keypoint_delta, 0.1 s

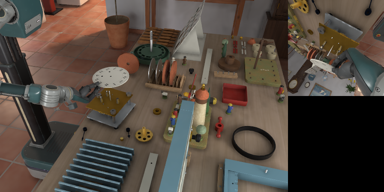R -220 650 907, 66 -21 72, 12 98 18, 0, tips 15 40 124, 23 51 125, 6 52 124, -10 43 56, -22 42 51. Base. Camera 1622, -1 62 79, 100 2 0

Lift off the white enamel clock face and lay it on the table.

R478513553525495471528504471t508545469i494476487m498480487r500500500l500500500
